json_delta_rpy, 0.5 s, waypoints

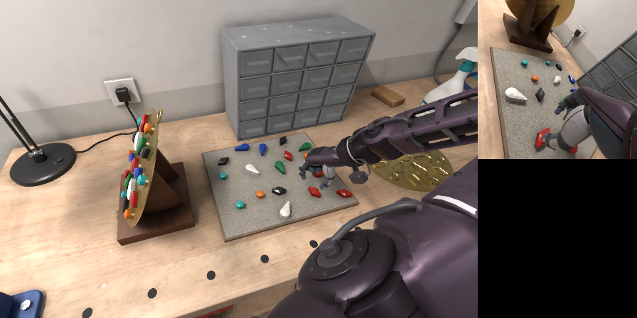R 252 -445 945, -3 3 -100, 99 13 -2, 23, tips 13 14 104, 13 64 105, 5 36 62, -9 34 56, -18 33 49. Base. Head -43 46. Camera 108 -58 1407, 51 -47 -72, -68 -73 0

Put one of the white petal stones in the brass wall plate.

{"arm": {"position": {"x": 5.2, "y": 96.3, "z": -18.6}, "rotation": {"roll": -1.8, "pitch": -1.3, "yaw": 16.0}, "thumb": {"thumb_x": 0.0, "thumb_y": 0.1, "thumb_z": 0.0}, "index": {"index_x": 0.0, "index_y": 0.3, "index_z": 0.0}, "middle": {"middle_x": 0.0, "middle_y": 0.8, "middle_z": -0.5}, "ring": {"ring_x": -0.1, "ring_y": 0.0, "ring_z": 0.0}, "little": {"little_x": 0.1, "little_y": 0.0, "little_z": 0.4}}, "base": {"forward": 0.1, "left": 0.2, "turn_left": 0.0}, "head": {"pan": 0.1, "tilt": 0.0}}
